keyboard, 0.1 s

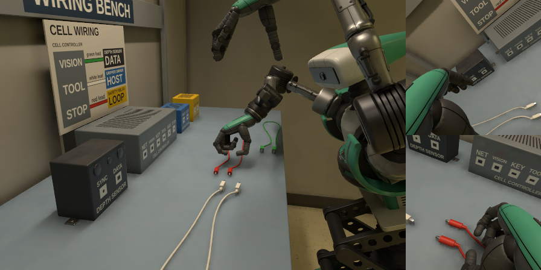R 86 337 844, -6 91 -42, -99 0 15, 12, tips 17 28 106, 18 66 107, 6 43 74, -10 40 66, -22 39 60. L 91 30 632, 0 100 0, 98 0 -21, 96, tips 15 12 123, 21 -106 124, 4 -106 125, -13 -107 122, -28 -104 102. Base. Camera 370, 0 30 95, 100 0 0

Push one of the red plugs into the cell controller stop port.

R> a2 f4 s11
